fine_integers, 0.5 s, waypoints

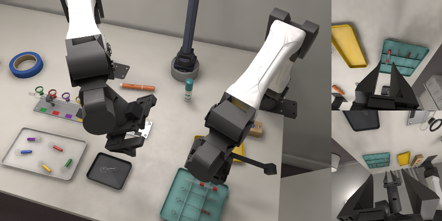R 400 -34 163, -5 59 -80, -100 -5 2, 75. L 401 182 72, 0 -15 -99, 99 -11 2, 28. Camera 715 130 776, -56 -16 -81, -27 96 0
40013,-3429,16271,-19112,18274,6502,7500,40058,18219,7244,22620,20127,-1487,2788

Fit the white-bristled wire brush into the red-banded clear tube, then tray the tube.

40013,-3429,16271,-19112,18274,6502,7500,40249,18444,5013,22677,20502,-1431,2317
